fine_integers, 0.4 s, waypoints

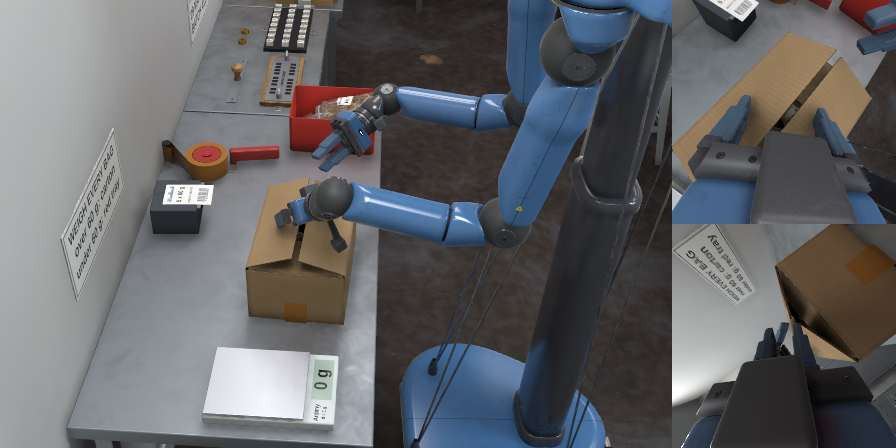R 473 -157 1007, 68 65 -34, -47 4 -88, 26. L 515 10 984, 30 -63 -71, -91 -42 -1, 90. Base. Camera 470 1382 2112, -2 -77 -64, -100 0 2
47260,-15665,100712,-16019,10661,-2984,2612,51509,1029,98423,21764,-13970,8970,9026,0,0,0

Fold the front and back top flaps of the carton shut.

47466,-15698,100638,-16025,10706,-3022,2612,51509,1029,96023,21939,-13951,8793,8961,-1,-1,0
